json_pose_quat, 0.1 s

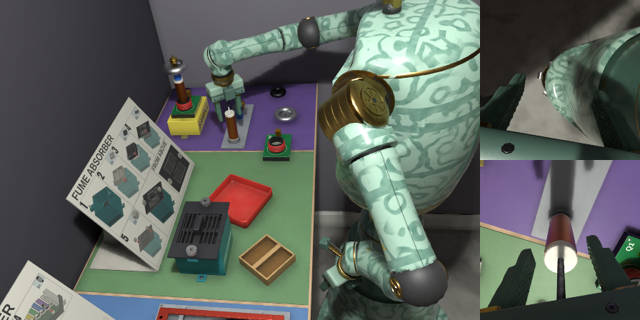R 551 -75 948, 0 0 -100, -62 -79 0, 55. L 95 209 671, 37 -21 -91, -51 -86 -1, 71. Base. Camera -147 921 1750, 44 -64 -64, -87 -47 -13
{"right": {"position": [0.551, -0.075, 0.948], "rotation": [0.001, 0.946, -0.326, 0.000], "gripper": 0.055}, "left": {"position": [0.095, 0.209, 0.671], "rotation": [0.054, 0.942, -0.256, 0.209], "gripper": 0.071}, "base": [0.000, 0.000, 0.000]}

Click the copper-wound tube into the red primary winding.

{"right": {"position": [0.551, -0.075, 0.944]}, "left": {"position": [0.094, 0.209, 0.671]}}
